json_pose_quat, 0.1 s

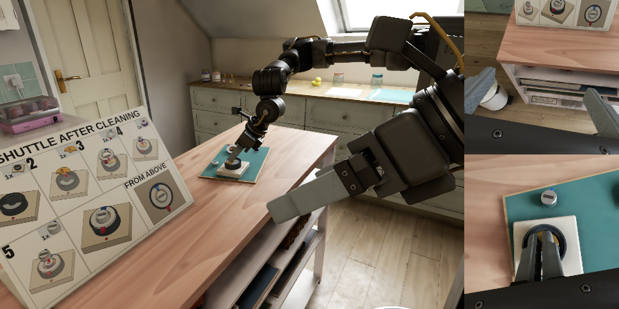R 624 -227 909, 60 -10 -80, -16 -99 0, 4. L 452 358 1155, 73 -25 -63, -46 -86 -20, 110. Base. Camera 488 621 1318, 14 -90 -42, -99 -13 -5
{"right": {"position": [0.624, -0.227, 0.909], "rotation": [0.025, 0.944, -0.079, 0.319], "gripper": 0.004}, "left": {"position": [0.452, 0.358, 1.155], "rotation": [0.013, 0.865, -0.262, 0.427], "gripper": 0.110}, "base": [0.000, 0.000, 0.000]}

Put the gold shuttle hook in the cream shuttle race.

{"right": {"gripper": 0.016}}
